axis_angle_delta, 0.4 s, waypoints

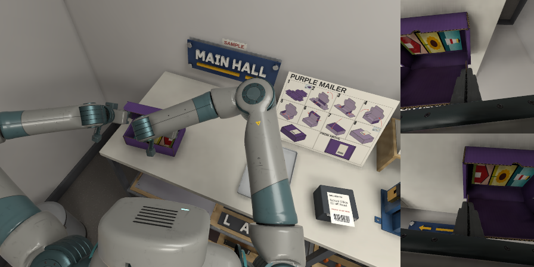R 620 80 146, 66 -18 -73, 30 95 4, 2. L 665 278 146, 68 -13 -72, 16 99 -2, 2. Base. Camera -9 -68 924, 61 4 -79, 7 -100 1

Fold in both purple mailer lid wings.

right position: -2.2 0.5 -3.9; rotation: -0.27 -0.96 0.01 12.8; gripper: 0.0
left position: -2.1 0.6 -4.0; rotation: -0.27 -0.96 -0.03 12.6; gripper: 0.0
base: 0.0 0.0 0.0
